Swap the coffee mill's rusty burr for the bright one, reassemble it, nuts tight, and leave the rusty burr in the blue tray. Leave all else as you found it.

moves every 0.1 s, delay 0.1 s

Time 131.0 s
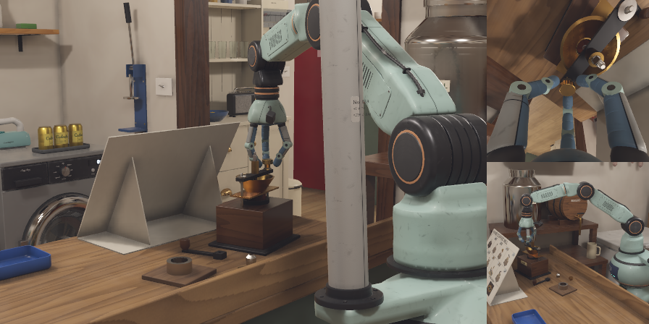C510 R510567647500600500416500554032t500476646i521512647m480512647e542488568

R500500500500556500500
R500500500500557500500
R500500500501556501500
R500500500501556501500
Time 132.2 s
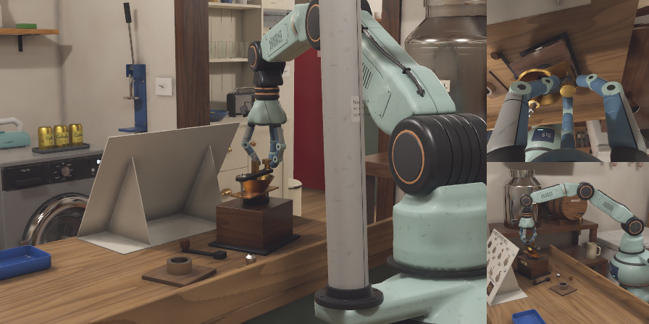C510 R510567647500600500600500503032t500476646i521512647m480512647e542488568

R500500500500553501500
R500500500500533500500
R500500500500511500500
hold
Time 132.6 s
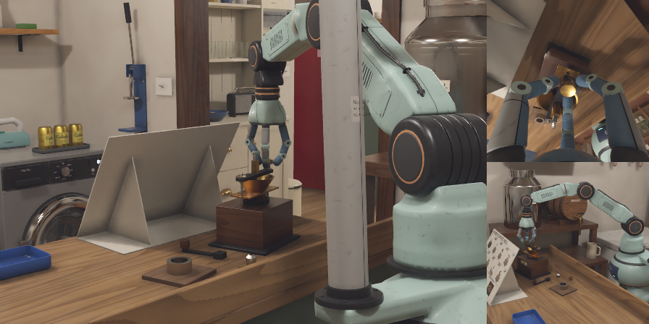C510 R510567647500600500578500437032t500476646i521512647m480512647e542488568

hold
Rt500505500i494497499m504498500
hold
Rt500505500i495497500m504498500
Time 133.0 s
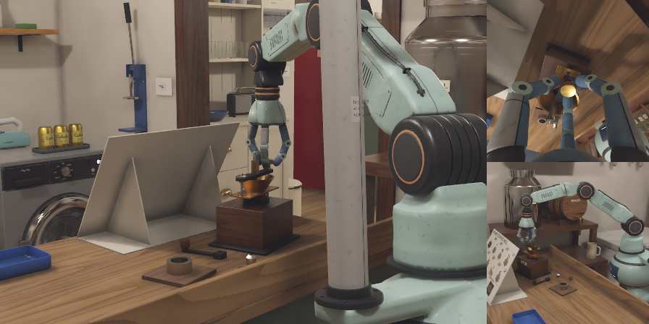C510 R510567647499600500577500436027t500479646i518510647m481511647e542488568

Rt500505500i500499500m504498500
Rt500501500i497498499m503499499
Rt500504498i492496496m507496497
Rt500507496i488493494m511494494
hold
R500500500500496500500i489494495m510494495
R500500500500477499500
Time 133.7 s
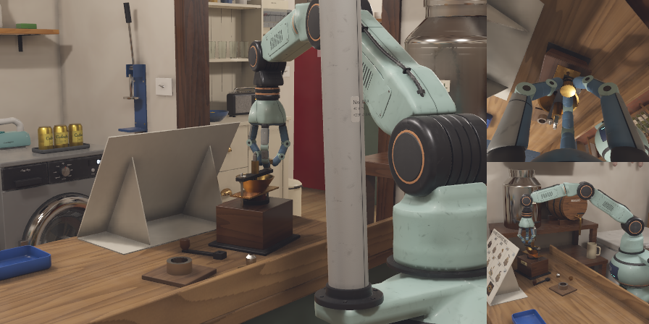C510 R510568647499600500577500436020t500483646i516509646m484509646e542488568

R500500500500455499500
R499500500500445500500t500507497m511495495
R499500500500444500500t500509496i488493494m513495494
R500500500500443500500t500510496i487492493m514494493
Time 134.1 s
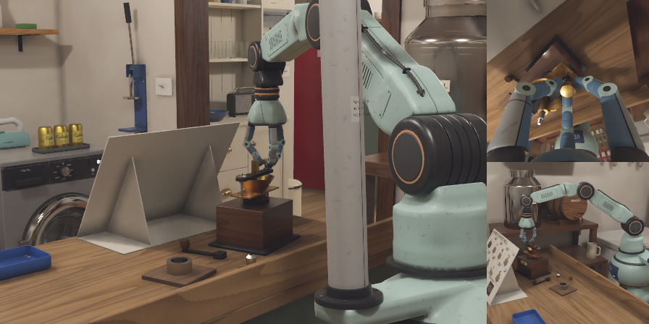C510 R510568647500600500599500487020t500482646i515509646m483508646e542488568

R500500500500444499500t500510495i487491492m515493492
R500500500500444499500
R500499500499443500500
R500499500499444500500
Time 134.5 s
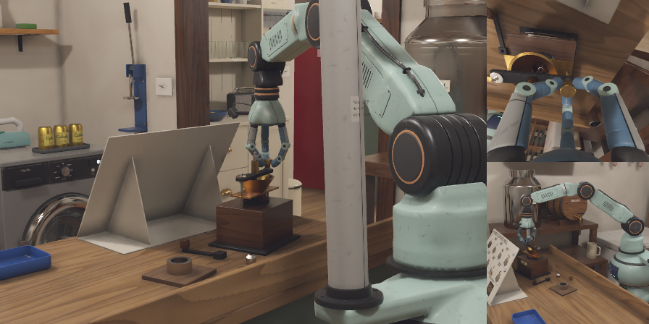C510 R510568647500600501575500566019t500483646i515509646m484508646e542488568

R500500500500443500500
R500499500500444499500
R500499500500444499500
R500500501500443500500
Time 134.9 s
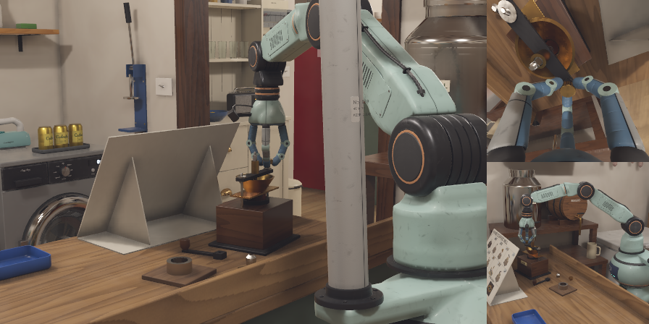C510 R510567647500600500500500600019t500482646i515509646m484508646e542488568

R500499501500443500500i487492493m516495492
R500499501500443499500
R500500501500444499500
R500500501500443500500
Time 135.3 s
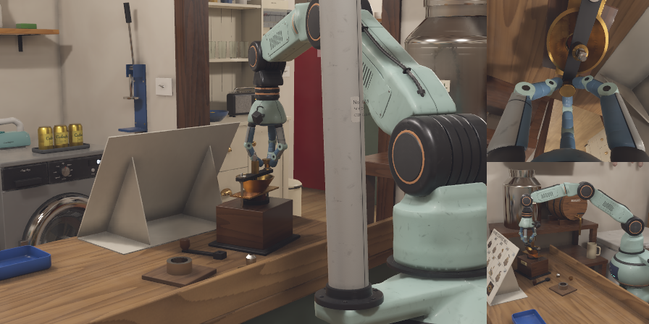C510 R510567647500600500424500565020t500482646i515508646m484508646e542488568

R500499501500443500500
R500499501500443499500
R499500501500444499500m514494493
R499500500500443500500
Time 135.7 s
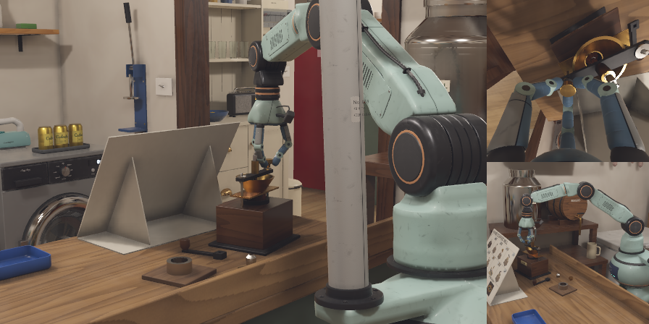C510 R510567647500600500401500485020t500482646i516508646m485509646e542488568

R500499500500444500500
R500499501500443499500
R499499501500443499500
R499499500500444500500
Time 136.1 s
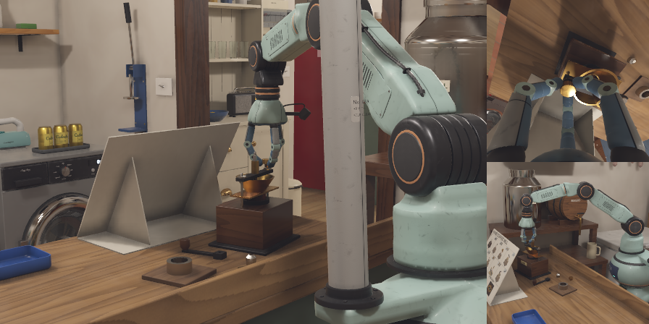C510 R510567647500600500446500416020t500483646i516508646m485509646e542488568

R499499500500448500500
R499500500500467500500
R499500500500488500500
hold
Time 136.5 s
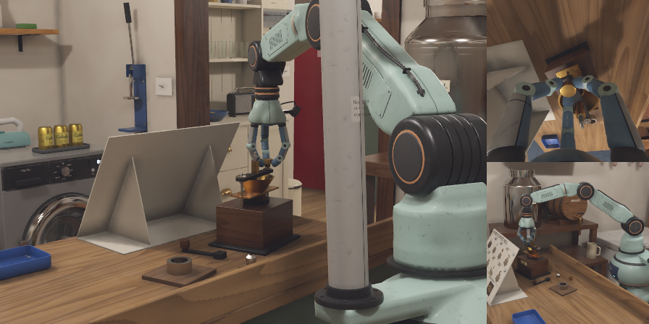C510 R510567647500600500513500401020t500483646i516508646m485509646e542488568

hold
R500499500501502500500t500508497i489494495m510494495
R500499500501507500500t500503499i496498498m504498498
R499500500500526501500t500499500i501500500m499500500
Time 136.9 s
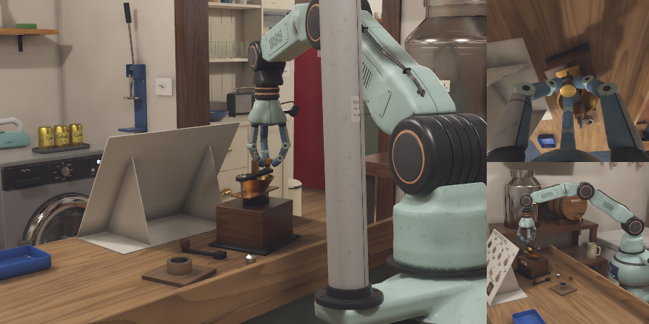C510 R510567647500600500515500401020t500482646i516508646m484509646e542488568

R499500500500546501500t500497500i502502500m497501500
R500500500500555500500t500496500i502502500m496501500
R500500500500556500500
R500501500500556501500t500499500i502502500
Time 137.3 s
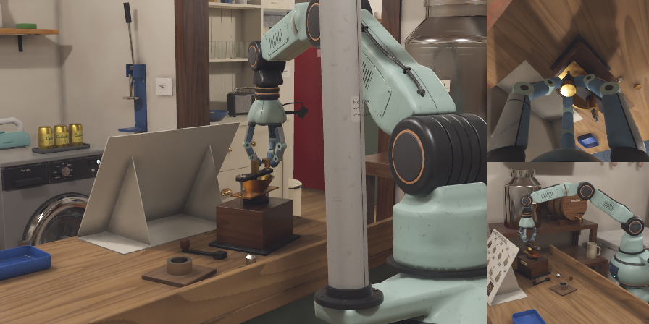C510 R510567647500600500458500409026t500479646i519510647m482510646e542488568

R500500500500556501500t500499500m499501500
R500500500500557500500t500499500m499501500
R500500500500556500500
R500500500500556501500
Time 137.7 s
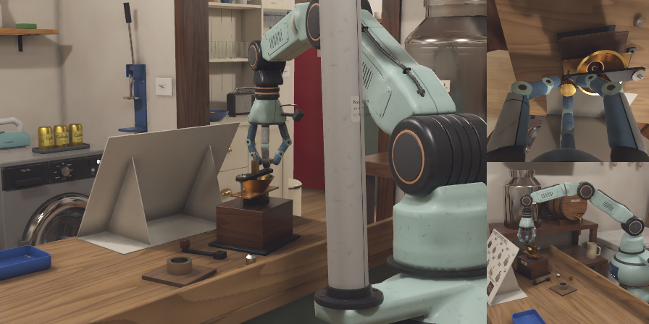C510 R510567647500600500404500472030t500477646i520511647m480511646e542488568

R500500500500557501500t500499501
R500500500500556500500
R500500500500556500500t500499500
R500500500500556501500
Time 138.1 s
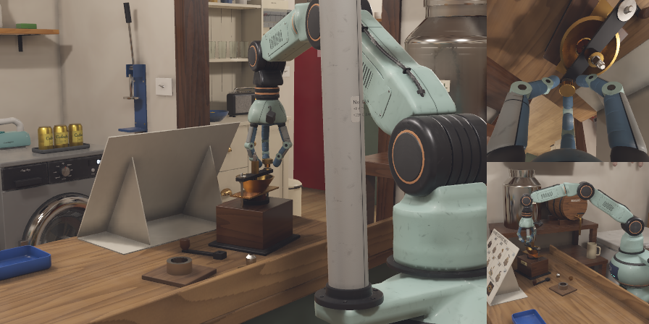C510 R510567647500600500416500554031t500476647i521512647m480512646e542488568

R500500500500557501500
R500500500500557500500
R500500500500556500500
R500500500501556500500
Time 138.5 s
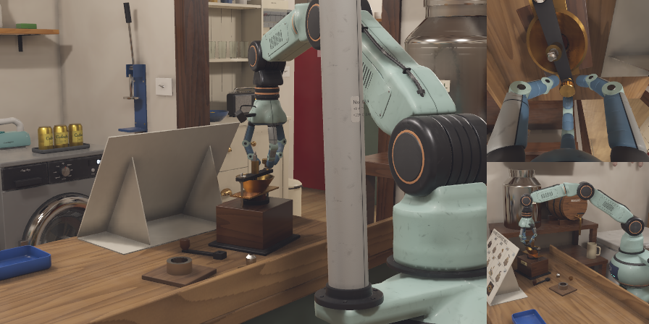C510 R510567647500600500485500599032t500476646i521512647m480512646e542488568

R500500500501556501500
R500500500500556501500
R501500500500557501500
R500501500500556500500
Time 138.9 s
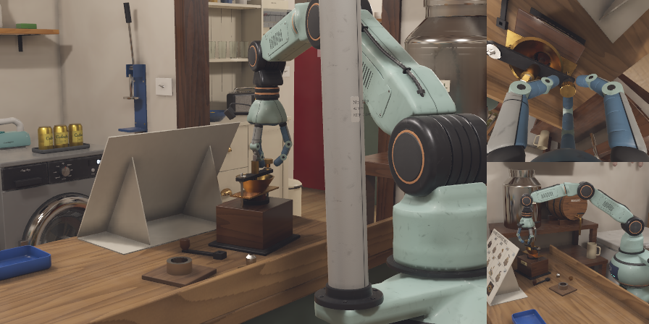C510 R510567647500600500564500577032t500476646i521512647m480512646e542488568

R500500500500556500500
R500500500500557500500
R500500500501557500500
R500500500501556500500
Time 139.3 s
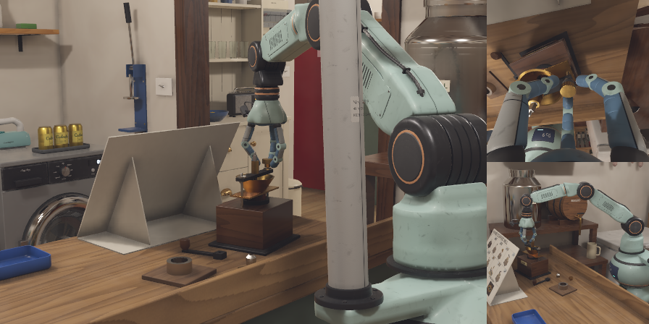C510 R510567647500600500600500502032t500476646i521512647m480512646e542488568

R500500500500552501500
R500500500500532501500
R500500500500511500500
hold
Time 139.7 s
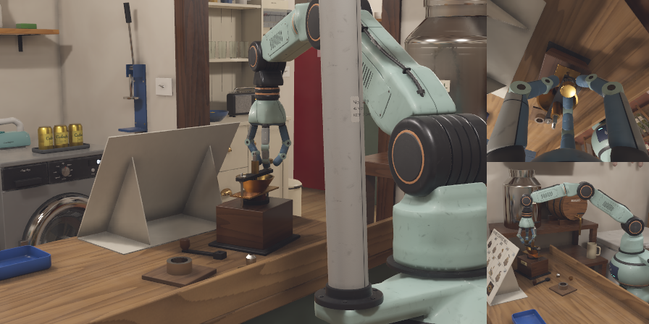C510 R510568647499600500578500437032t500476646i521512647m480512646e542488568

hold
Rt500505500i495498500m504498500
R500500500500500500500
Rt500505500i495497500m504498500
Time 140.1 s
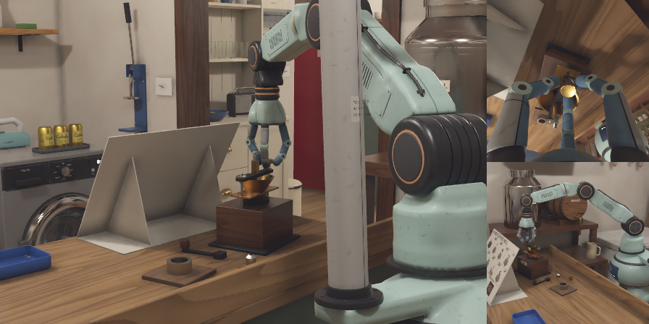C510 R510567647500600500577500436027t500478646i519511647m481511646e542488568

Rt500505500i495497500m504498500
Rt500501500i498499499m500499500
Rt500504498i493496496m506496497
Rt500508496i487492493m512493494
Rt500511494i484491491m515492492
R500500500500496500500
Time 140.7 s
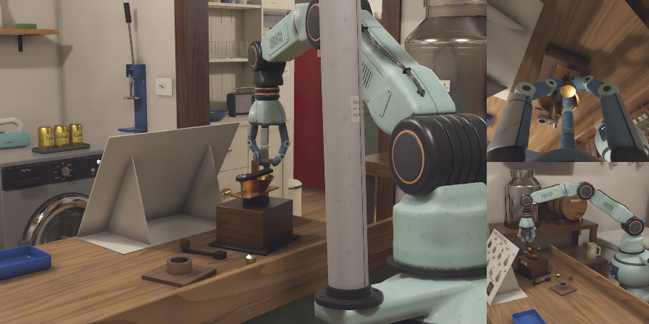C510 R510567647500600500577500436020t500482646i516509647m484509646e542488568

R500500500500476500500t500506497i489494494m509495495
R500499500500455500500
R500499500500446500500t500507497i489493494m511495495
R499499500500444499500t500509496i488492493m513495494
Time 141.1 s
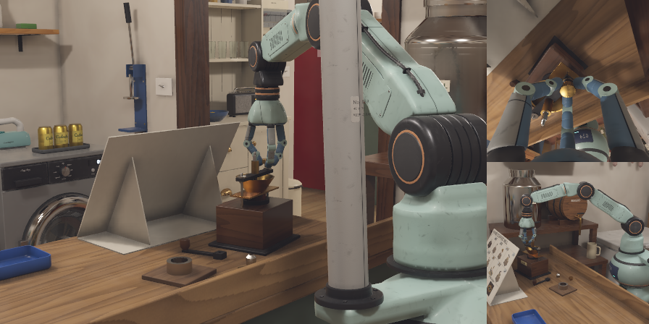C510 R510568647500600500597500477020t500482646i515509646m484508646e542488568

R499499500500444499500t500510496i487491493m514494493
R500499500500443500500i486491492m515494492
R500499500500443500500i486490492
R500499500500443500500
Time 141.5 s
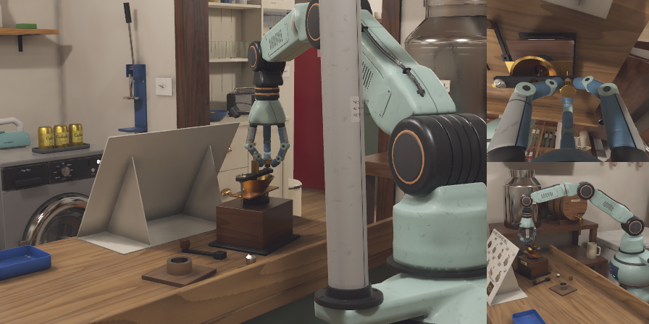C510 R510567647500600500582500558020t500482646i515509646m484509646e542488568

R500499500500444499500
R500499501500443499500
R500499501499444499500
R500499500499443500500
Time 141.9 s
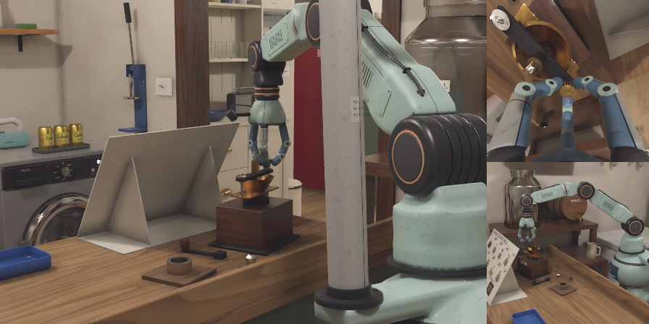C510 R510567647500600500510500599020t500482646i515509646m484508646e542487568

R500499500500443500500
R500499500500444500500
R500499500500444499500
R500499501500443499500
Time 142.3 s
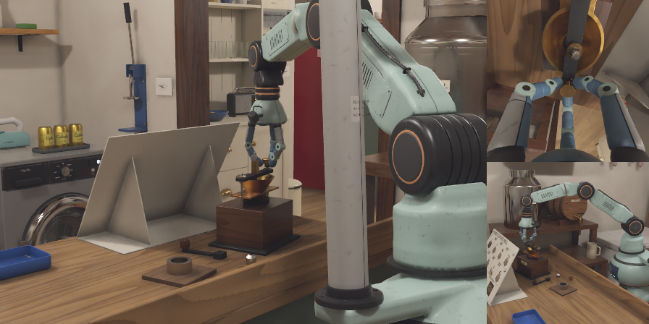C510 R510567647499600500432500573020t500482646i515509646m484508646e542488568

R500499501500443499500
R500499500500443500500
R500499500500443500500
R500499501500444500500
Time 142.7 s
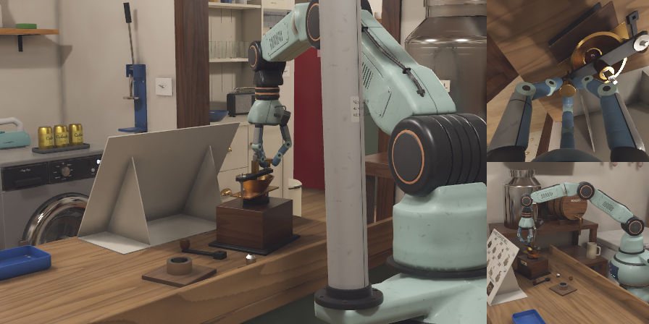C510 R510567647500600500400499496020t500482646i515508646m484508646e542488568

R499499500500444499500
R500499500500444499500
R500499501500443500500
R500499500500443500500
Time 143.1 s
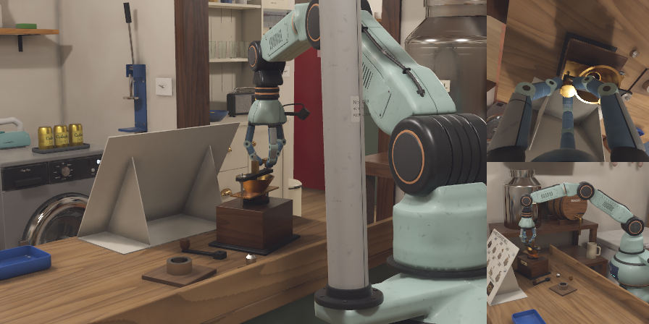C510 R510567647500600500437500422020t500482646i516509646m485509646e542488568

R500499500500443500500
R499498500500448500500
R500497500500468500500
R500497500500488500500
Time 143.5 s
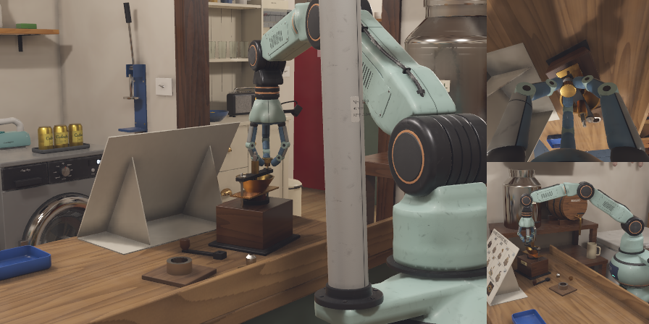C510 R510567647500600500510500401019t500482646i516508647m485509645e542488568

R500498500t500511495i485492492m513494494
Rt500507497i489495495m509497497
hold
Ri490494495m509496496
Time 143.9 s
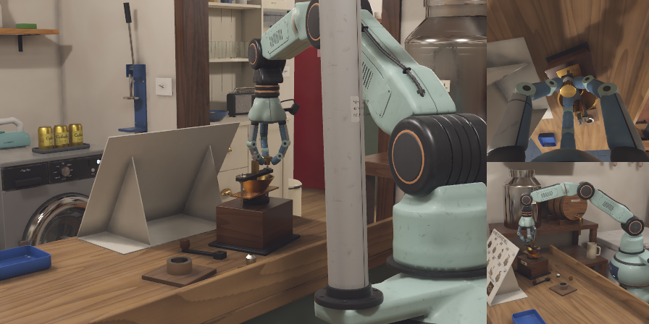C510 R510566647500600500515500401020t500482646i516509647m484510646e542488568

R500499500
R501494500
R503489500500501500500
R509490500500503500500
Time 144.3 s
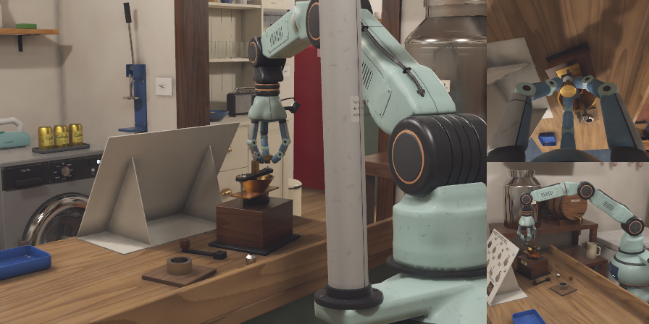C510 R510564647500600500515500401020t500482646i516509647m484510646e542487568

R517495501500506500500
R526498501500510500500
R533502501500513500500
R536510501500515500500
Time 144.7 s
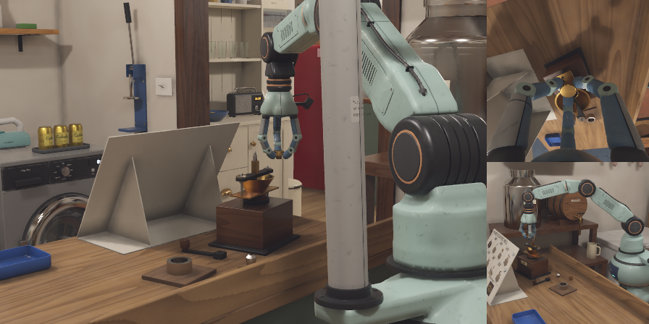C510 R519563648499600500503500400020t500482646i516509647m484510646e545484567

R534520502500517500500
R528530502500517500500
R521536501500516499500
R517539500500516499500t500508496i488494494m510495495
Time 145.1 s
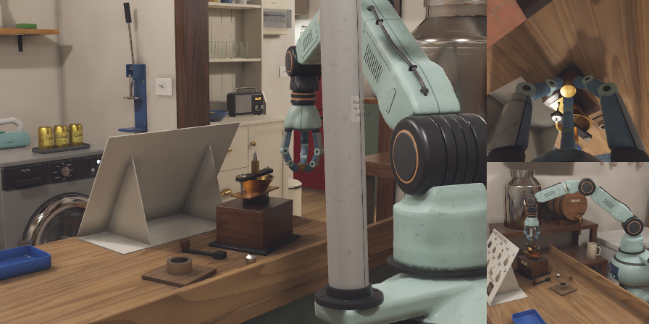C510 R532573648499600500478500402020t500482646i516509647m484510646e552483568

R517539501501516500500t500509496i487493493m512494494
R517539501501516500500t500510495i485492492m513493493
R517539501500516500500m514493493
R517539500500515500500t500510495
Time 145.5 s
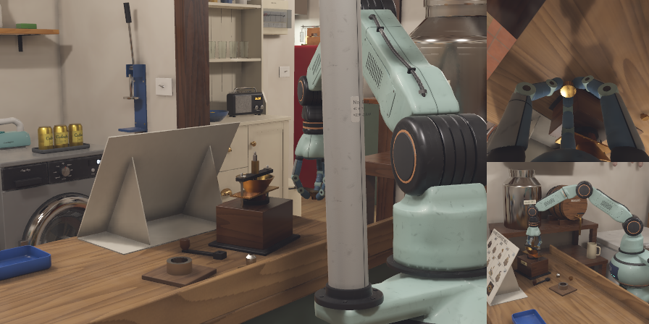C510 R540590649500600500455500411020t500483646i516509647m485509646e554488572

R515537501500513500500
R511533500500510500500
R506529500501506500500t500508496i487493493m512494494
R502521500t500507497i489494494m510495495
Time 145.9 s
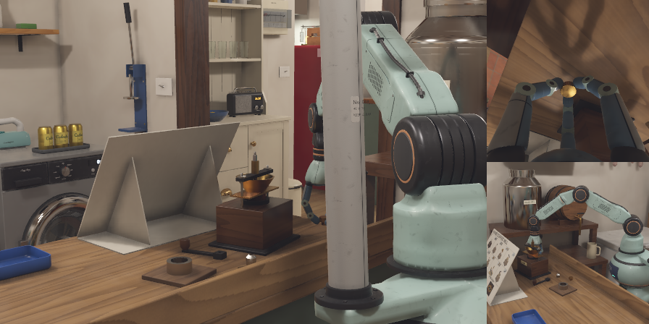C510 R546606649500600500440499420020t500483646i516509647m485509646e557495577

R500515500t500506497
R499507500
Ri489494495m509495496
Rt500508497m510495496
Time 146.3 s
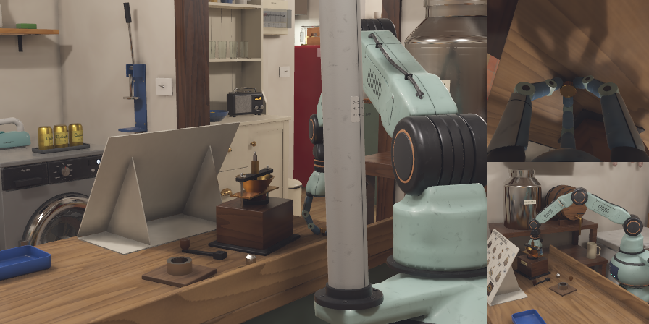C510 R546611649500600500439500421020t500482646i516509646m485509646e556498578

Rt500507497i489495495m509496496
Rt500505498i492496497m507497497
Rt500502499i497499499m502499499
Rt500499500i501500500m499500500
Rt500497500i503501500m497501500
Rt500495500i504502500m496502500
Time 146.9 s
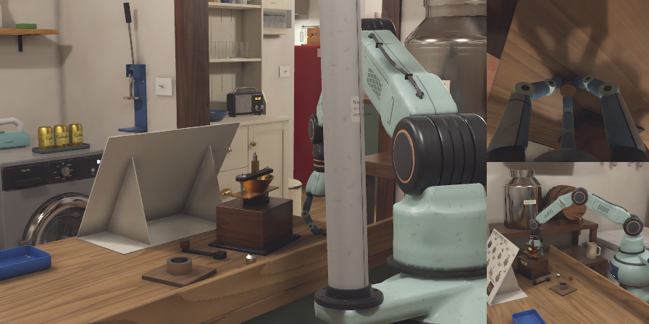C510 R546611649500600500439500420023t500481646i517509647m483510646e556498578

Rt500490500i509506500m492505500
Rt500492500i510506499
Ri509506499
Ri503502500
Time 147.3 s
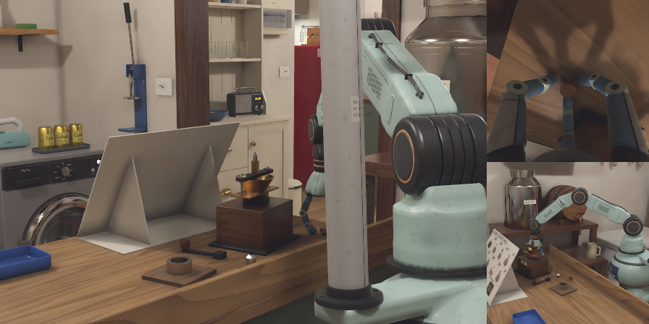C510 R546611649500600500439500420041t500471646i526515646m476514646e556498578

Rt500500501i499500501
Ri497499501
Ri498499500
Ri498499500
R500499500t500494500i504502500m495503500
R500490500t500482500i516509500m484509500
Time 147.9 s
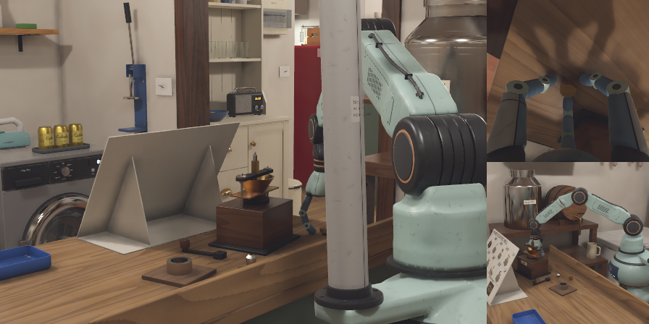C510 R546611649500600500439500420043t500471647i526515647m475515646e556498578

R499478500t500472500i526515500m475514501
R496464498500503500500t500476500i522513500m478513500
R491453497500506500500t500486499
R488446496500507500500i505503499
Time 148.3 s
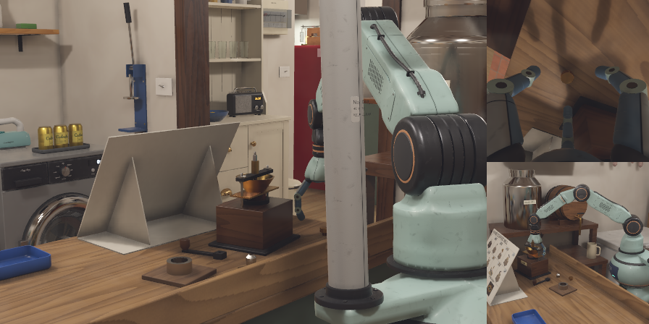C510 R544599648500600501437500422099t500442647i550529647m451528647e556493575

R487444495499507500500
R487443495499508500500
R486444496499508500500
R484445495499508500500
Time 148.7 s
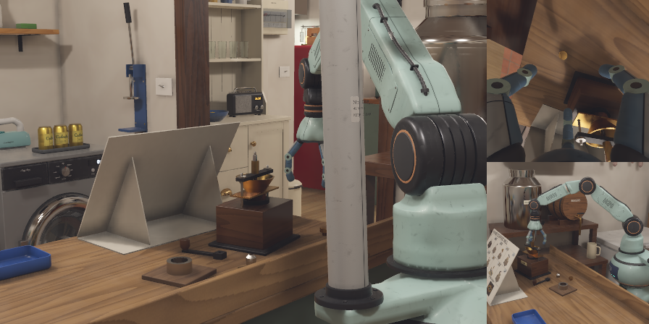C510 R539574646500600501428500430106t500439646i553531646m448530647e555481567

R480448493500508500500
R469455490500509500500
R459467487499509500500
R450481484499508500500
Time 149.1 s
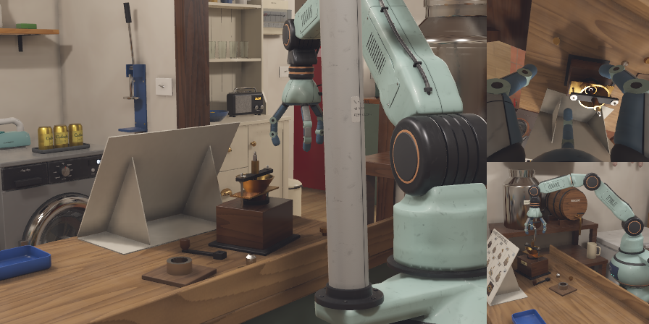C510 R527553643500600501420500440106t500439646i553531646m448530647e552475561

R447492484500508501500
R454499486500507501500
R463502488500505500500
R478508492500503500500
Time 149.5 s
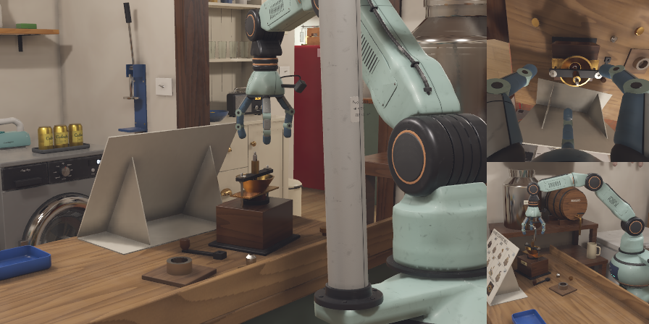C510 R507550636500600500414500449106t500439646i553531646m448530647e543475558

R490512497
R497509499
hold
hold
